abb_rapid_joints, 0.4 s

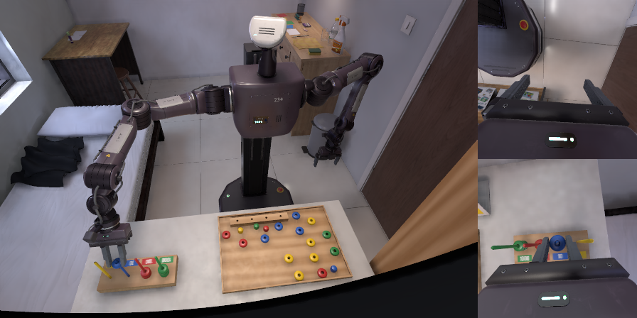R joints 113 70 -119 65 -56 11 -89, 607 -574 913, 50 -1 -86, -3 -100 -1, 33. L joints 63 117 -143 130 -14 -26 74, 53 379 644, 0 0 -100, 0 100 0, 110. Torso joints 632. Base. Camera 976 -221 1697, -70 8 -71, 12 99 -1
T_ROB_R: MoveAbsJ [113.1,69.9,-118.8,65.1,-56.2,11.2,-88.8], vmax, fine, tool0;
T_ROB_R: g_MoveTo 32.8;
T_ROB_L: MoveAbsJ [62.9,117.5,-143.2,129.7,-13.7,-26.5,74.0], vmax, fine, tool0;
T_ROB_L: g_MoveTo 110.0;
Set_torso [631.8];
Set_base [0.0,0.0,0.0];

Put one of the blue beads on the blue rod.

T_ROB_R: MoveAbsJ [101.9,69.7,-118.9,64.8,-44.6,11.2,-86.4], vmax, fine, tool0;
T_ROB_R: g_MoveTo 23.5;
